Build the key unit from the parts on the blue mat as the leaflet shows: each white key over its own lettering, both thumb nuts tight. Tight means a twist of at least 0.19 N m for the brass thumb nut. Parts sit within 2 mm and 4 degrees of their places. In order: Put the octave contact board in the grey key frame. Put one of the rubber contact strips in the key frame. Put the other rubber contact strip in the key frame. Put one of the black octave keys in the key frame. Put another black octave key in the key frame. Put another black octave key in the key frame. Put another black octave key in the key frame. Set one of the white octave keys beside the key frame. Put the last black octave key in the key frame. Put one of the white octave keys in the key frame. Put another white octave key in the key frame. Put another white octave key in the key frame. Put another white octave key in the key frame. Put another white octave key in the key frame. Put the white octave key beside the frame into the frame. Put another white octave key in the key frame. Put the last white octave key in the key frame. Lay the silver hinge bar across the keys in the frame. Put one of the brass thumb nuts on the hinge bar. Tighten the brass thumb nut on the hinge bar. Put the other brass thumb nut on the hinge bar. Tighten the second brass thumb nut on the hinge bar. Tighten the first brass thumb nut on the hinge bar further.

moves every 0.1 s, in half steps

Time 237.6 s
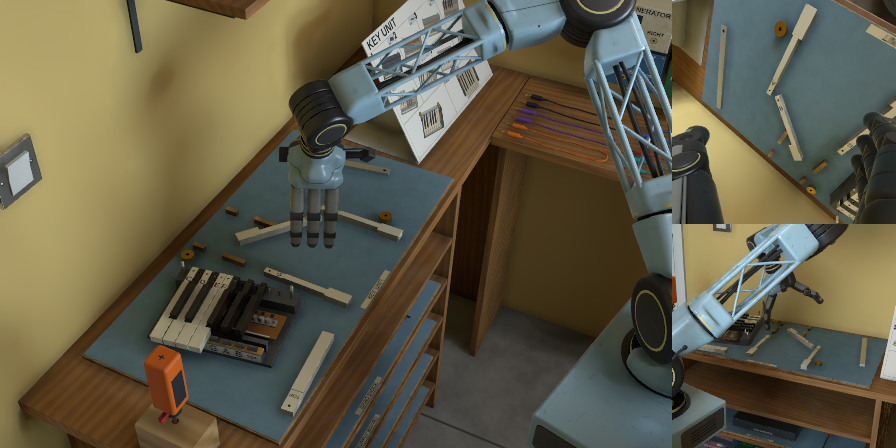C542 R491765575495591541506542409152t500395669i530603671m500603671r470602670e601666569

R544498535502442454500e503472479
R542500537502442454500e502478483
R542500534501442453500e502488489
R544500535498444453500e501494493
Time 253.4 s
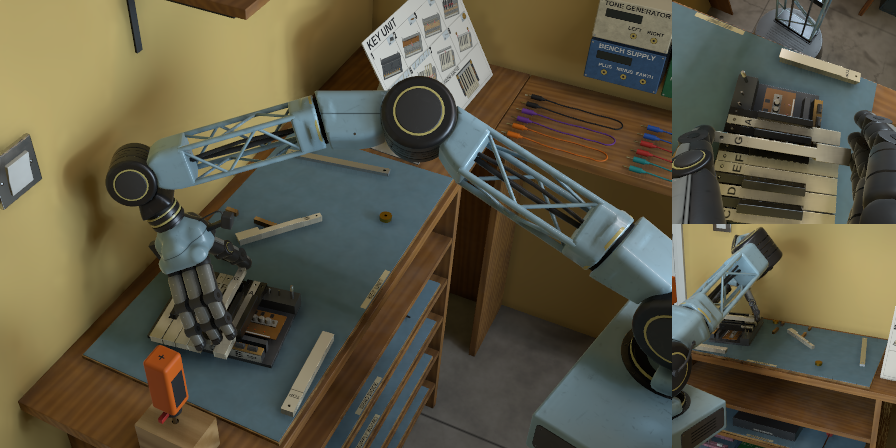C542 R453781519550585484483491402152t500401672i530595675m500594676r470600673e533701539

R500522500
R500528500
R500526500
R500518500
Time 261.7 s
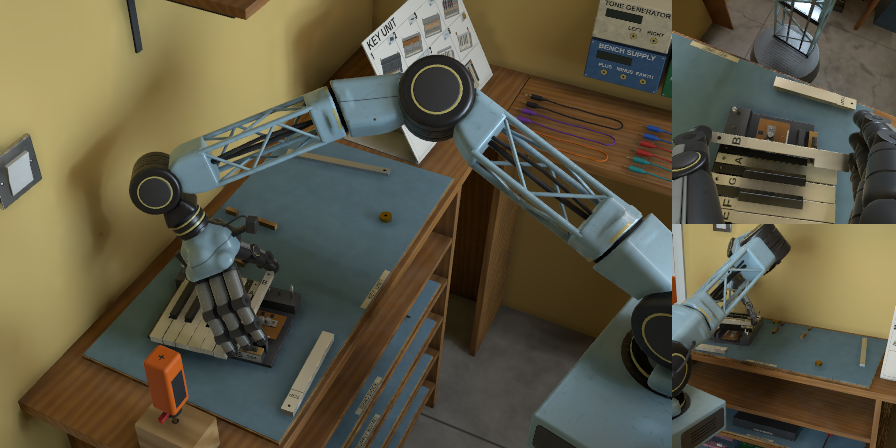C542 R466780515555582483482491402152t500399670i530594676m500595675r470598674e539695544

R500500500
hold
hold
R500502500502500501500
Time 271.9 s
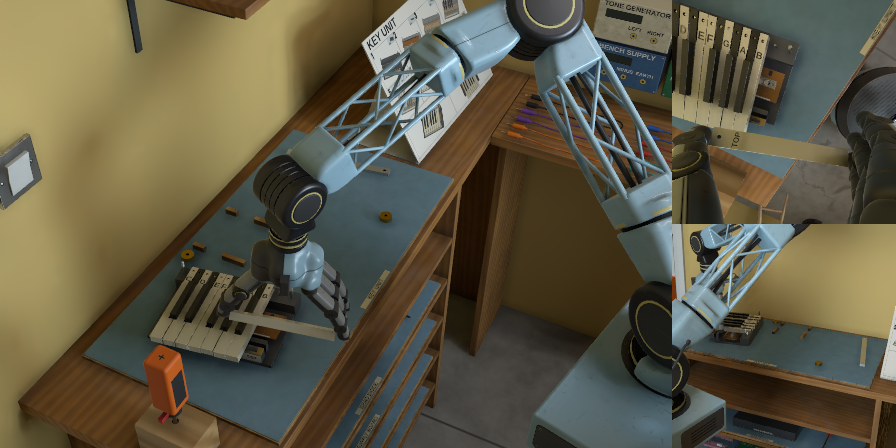C542 R479773503498600505599502487152t500398670i530596675m500593676r470598674e575664555

R478500523491594458500
R476502524498594456500e427536471
R478504523508592454500e421542466
R479504524514588451500
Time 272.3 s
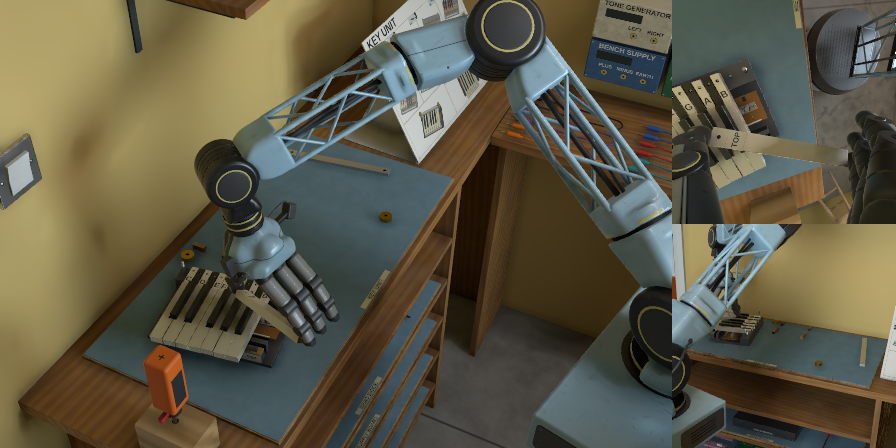C542 R475773508527596493567476430152t500398670i530596675m500593676r470598675e560671549

R480502523519584450500
R482504521524578452500
R484506518527566454500
R486510517525554459500
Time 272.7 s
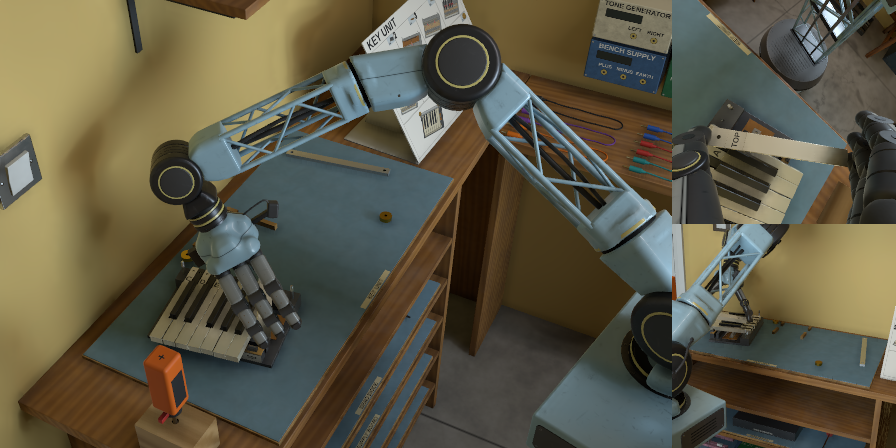C542 R472773512552584483511474404152t500398670i530596675m500593676r470598675e545680541

R490520515522542466500
R494530510518532473500
R498532506513520482500
R497526503509510489500
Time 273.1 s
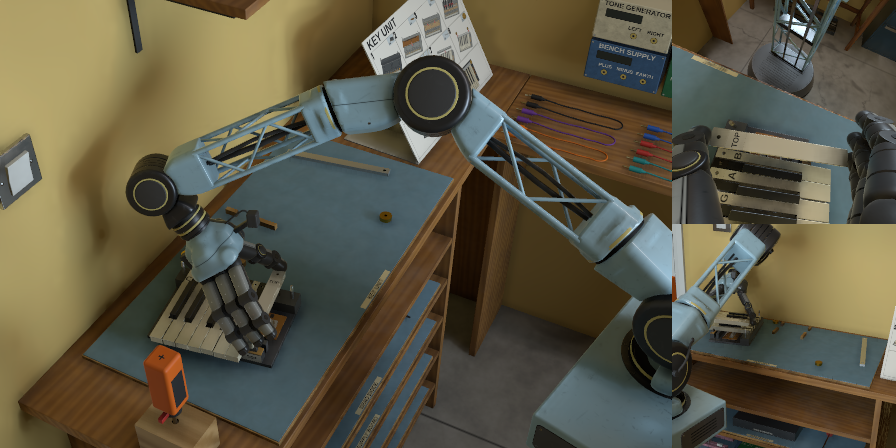C542 R470778514563575479483487402152t500398670i530596675m500593676r470598675e537690537

hold
R500504500
R502500501
hold
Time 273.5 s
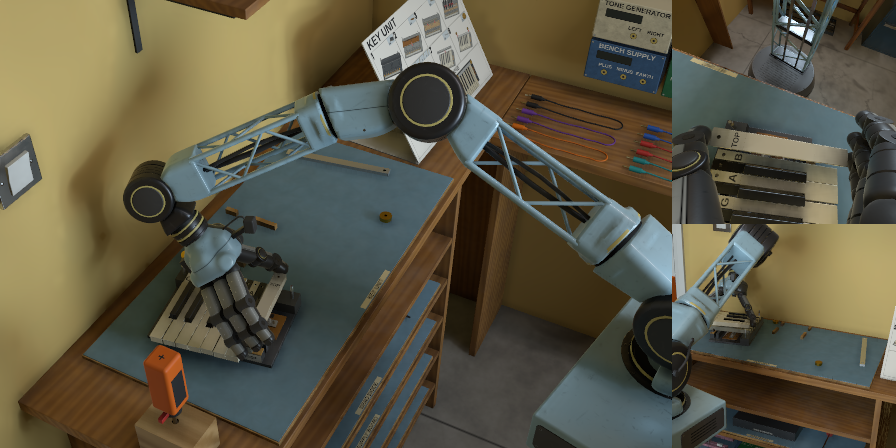C542 R470779514564574480482489402152t500398670i530596675m500593676r470598675e535691536

hold
R498500499
R500502497497500500500
R500506497
R500510500498502499500
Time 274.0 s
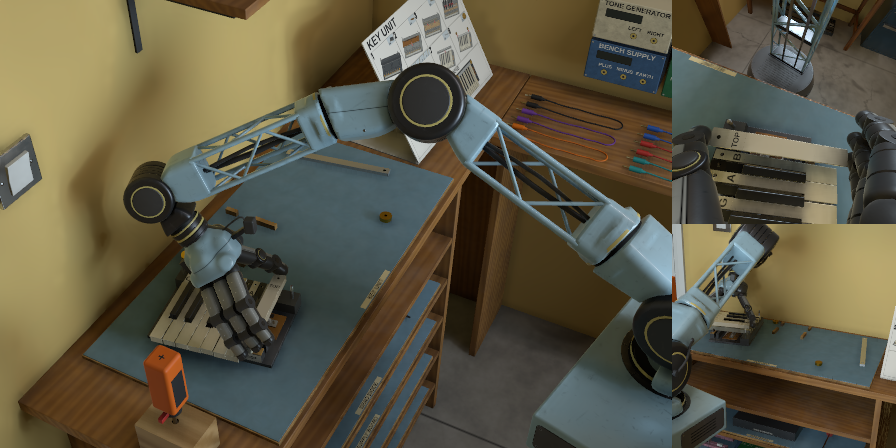C542 R470780514564574479482488402152t500398670i530596675m500593676r470598675e535692536

R500516500
R500522500e496516507
R500524500
R500524500
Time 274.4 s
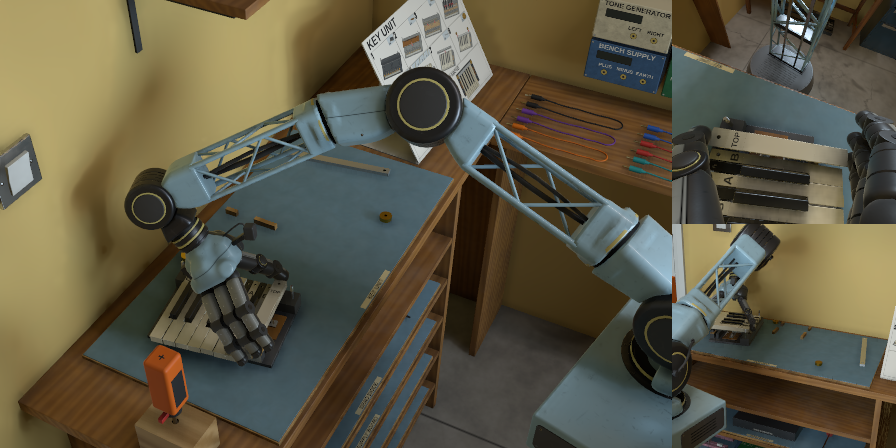C542 R470784514564573478481488403152t500398670i530596675m500593676r470598675e534694537

R500520500
R500514500
hold
hold
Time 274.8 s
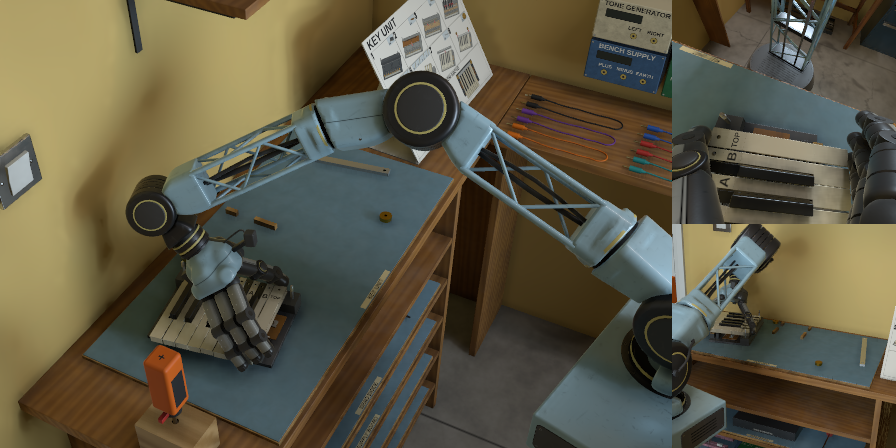C542 R470787513564573478481488403152t500398670i530596675m500593676r470598675e534696537

hold
Rt500503502r500496502
Rt500501501r500499501
Rt500499500r500501500
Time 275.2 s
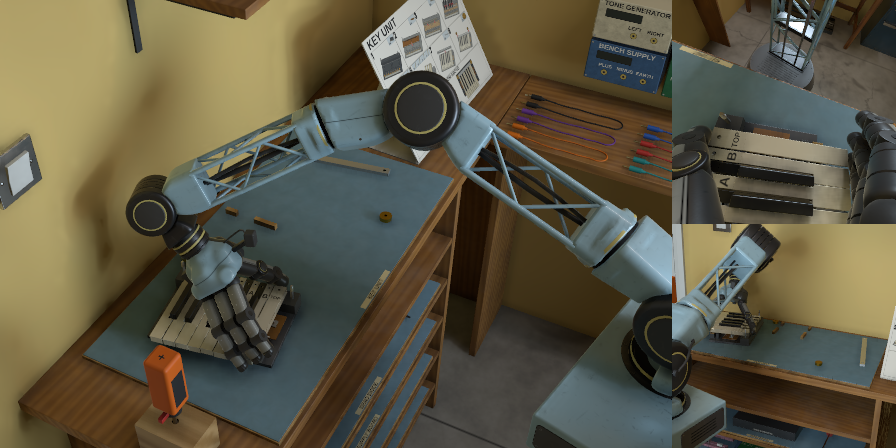C542 R470787513564573478481488403152t500398670i530596675m500593676r470598674e534696537

Rt500499499i500501499m500501499
Rt500499499i500502499m500502499r500500499
Rt500499499r500501499
Rt500497498i500503498m500503498r500503498
Ri500503498m500503498r500503498
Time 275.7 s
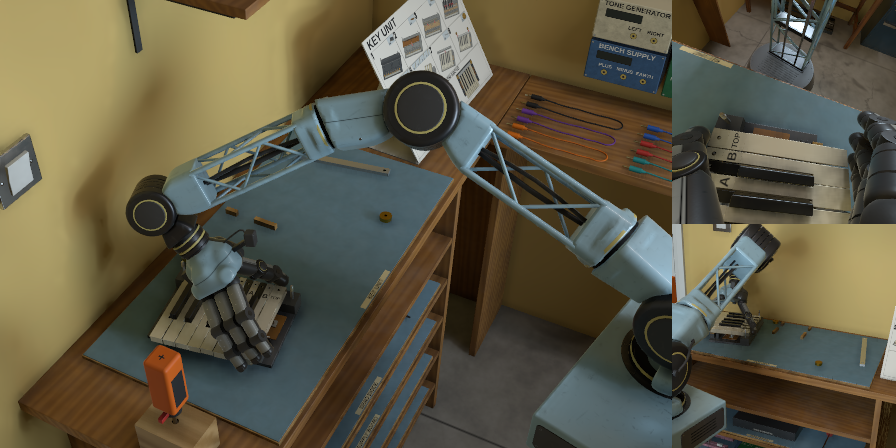C542 R470787513564573478481488403152t500396668i530598673m500595675r470600673e534696537

Ri500504497m500507496r500504497
Ri500504498
Rt500501500m500505497
Rr500500499
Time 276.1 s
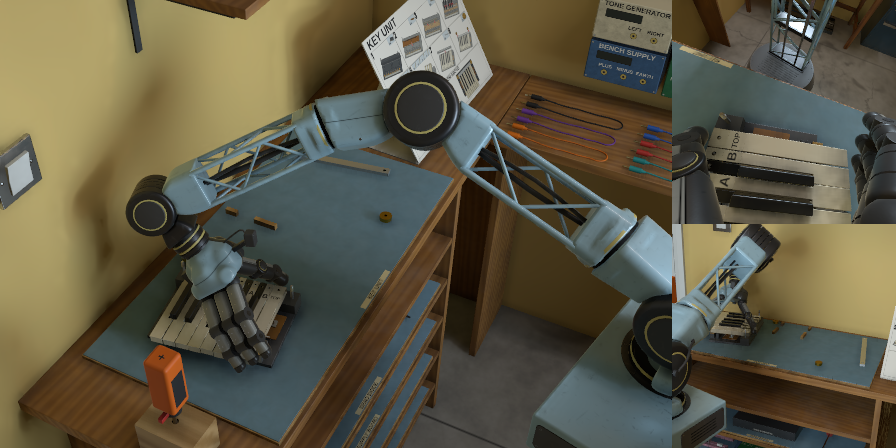C542 R470787513564573478481488403152t500395668i530603671m500602671r470603670e534696537

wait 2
Rt500499500
hold
R502492501
R502482501
R507462504504506501500
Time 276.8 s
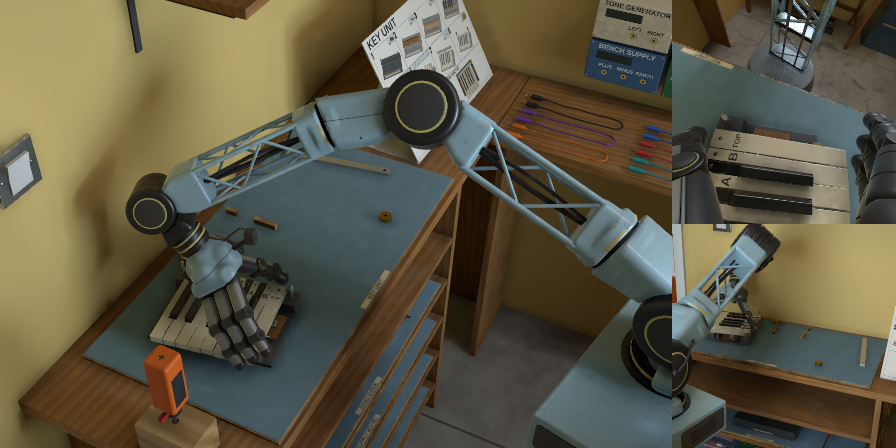C542 R470785514564573478481488403152t500395668i530603671m500603671r470603670e534695537

R518442507511516502500
R532430515521534503500
R548430524530552502500
R560444531537566500500
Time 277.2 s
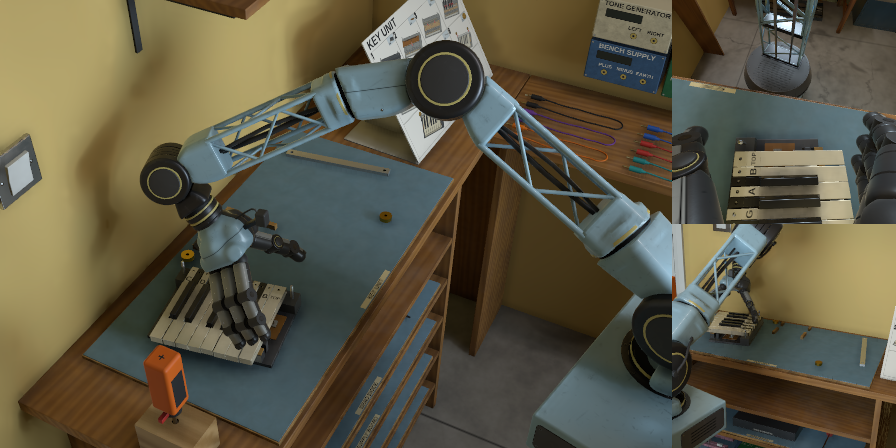C542 R476774516558578476461501408152t500395668i530603671m500603670r470603670e544680538

R569462533540576500500
R572482533538580499500
R575492536534584498500e595410498
R572498536530582497500
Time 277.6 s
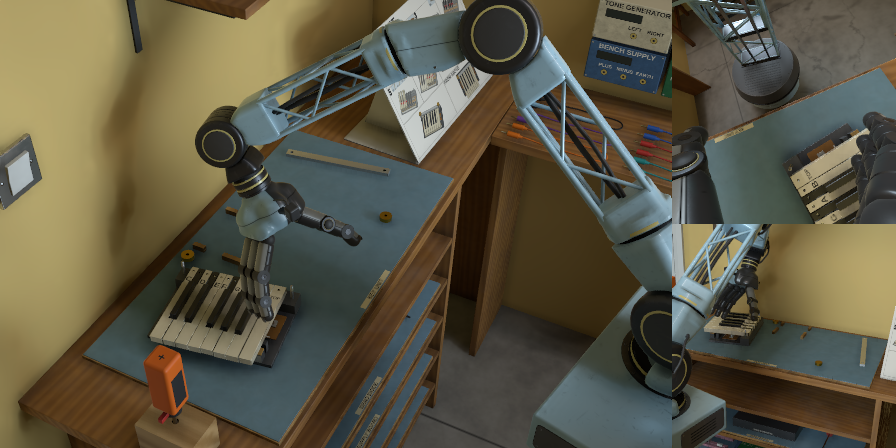C542 R488769522546584471424521438152t500395668i530603671m500603670r470603670e562659538

R568498535524578497500
R554500526520566496500
R538500520511548496500
R522500511505526497500
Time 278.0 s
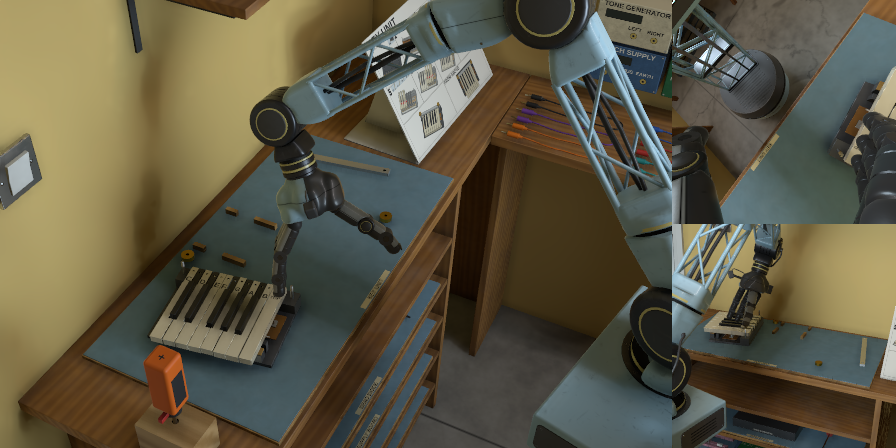C542 R500769528531588464405530491152t500395668i530603671m500603670r470603670e576647534

R510500506501510498500
hold
R498498499500500500500
hold
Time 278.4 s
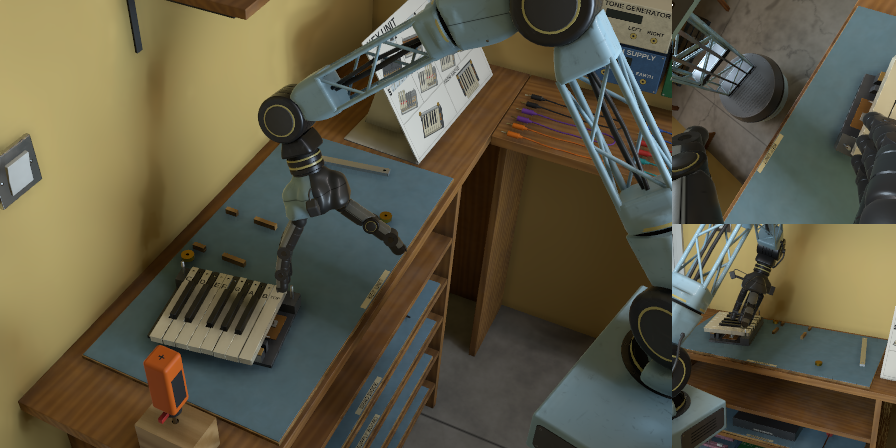C542 R501769529530588463405531496152t500395668i530603671m500603670r470603670e577646534

R500500500
R500504500
R500508500
R498516499500500503500
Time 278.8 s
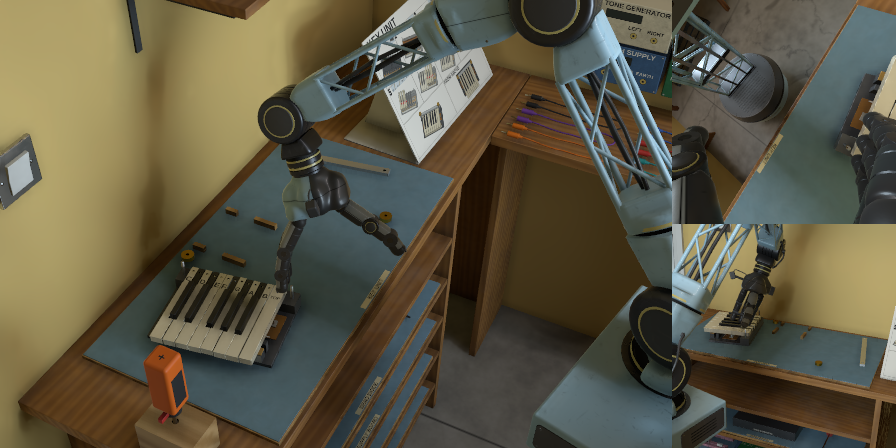C542 R501769529530588463405531496152t500395668i530603671m500603670r470603670e577647534

R498524499
R498528499
R498528499
R500522500
